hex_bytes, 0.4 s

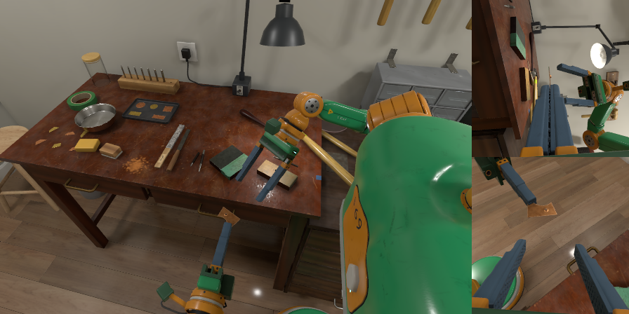R 25 502 379, -55 72 -43, -61 1 79, 66. L -31 529 281, 22 1 98, 1 -100 1, 0. Camera 644, -2 73 69, 100 2 0

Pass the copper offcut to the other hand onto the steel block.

9DB74D999A0780C5E62E18057FE7FE800800800FF6
